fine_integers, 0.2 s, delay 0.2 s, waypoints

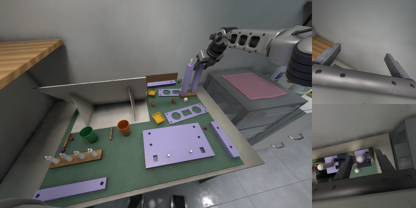R 718 -205 217, 48 13 -87, 27 -96 0, 58. L 532 209 741, 73 50 -45, 57 -82 0, 110. Base. Head 5 46. Camera 120 6 510, 69 6 -72, 8 -100 0
71802,-20549,21691,-29474,-3998,-7828,5825,53236,20905,74140,-23344,-7261,-14303,11000,0,0,0,805,8049

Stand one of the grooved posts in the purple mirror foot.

72189,-20416,20890,-29473,-3751,-7893,5825,53263,20914,74174,-23342,-7260,-14307,11000,4,2,8,805,8049
